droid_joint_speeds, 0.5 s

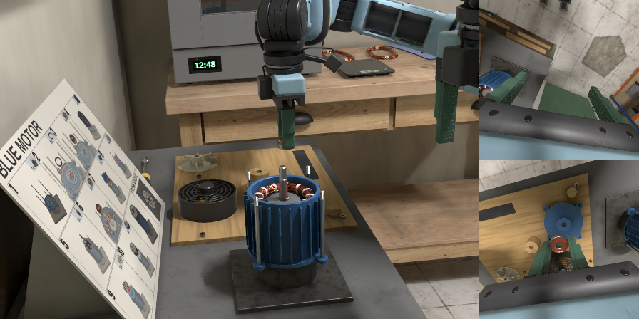R joints 141 50 -102 104 105 -92 64, 498 -263 145, 0 0 -100, 20 98 0, 31. L joints 142 36 -82 107 115 -105 76, 430 144 251, 0 0 -100, 0 100 0, 110. Torso joints 380. Base. Camera 837 624 479, -25 -90 -36, -95 29 -6

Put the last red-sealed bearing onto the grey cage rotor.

[0.05, -0.62, 0.11, -0.55, 0.16, -0.10, 0.10, 0.76, 0.00, 0.00, 0.00, 0.00, 0.00, 0.00, 0.00, 0.00, 0.001, 0.000, 0.000, 0.000]
